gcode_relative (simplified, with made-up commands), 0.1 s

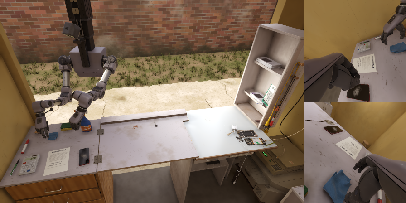R 633 -200 81, -1 0 -100, 94 35 -1, 71, tips 15 6 124, 25 92 126, 5 92 125, -11 40 66, -27 38 59. L 701 97 211, 0 0 -100, -75 66 0, 0, tips 14 -43 124, 21 -53 126, 5 -51 125, -12 -41 60, -27 -39 55. Base. Camera 1619 662 1086, -82 -3 -57, -4 100 0

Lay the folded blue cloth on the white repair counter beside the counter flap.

T1 G91 G1 X-1.3 Y0.3 Z-0.2 A0.4 B-0.2 C-0.4 S53.1
T1 M100 (thumb) 0.0 2.9 -0.1
T1 M100 (index) -0.3 -3.3 -0.1
T1 M100 (middle) 0.0 -3.6 0.0
